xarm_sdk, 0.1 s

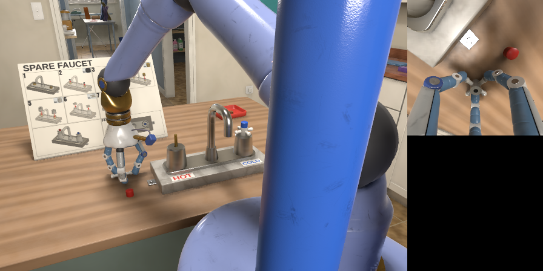R 563 195 859, 0 0 -100, -25 97 0, 39, tips 0 -26 146, 24 14 146, -25 15 146. Base. Camera -179 263 1290, 85 -34 -41, -37 -93 -1
arm.set_servo_cartesian([562.6, 195.1, 858.7, 179.9, 0.1, -165.5])
arm.set_gripper_position(235)
arm.move_thumb(0.0, -25.8, 146.5)
arm.move_index(24.0, 13.8, 146.4)
arm.move_middle(-25.3, 14.8, 146.3)
base.move(0.0, 0.0, 0.0)

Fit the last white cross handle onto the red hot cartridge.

arm.set_servo_cartesian([562.4, 194.7, 871.9, 179.9, 0.1, -167.2])
arm.set_gripper_position(145)
arm.move_thumb(0.0, -20.4, 144.4)
arm.move_index(15.9, 9.6, 143.3)
arm.move_middle(-17.3, 10.6, 143.4)
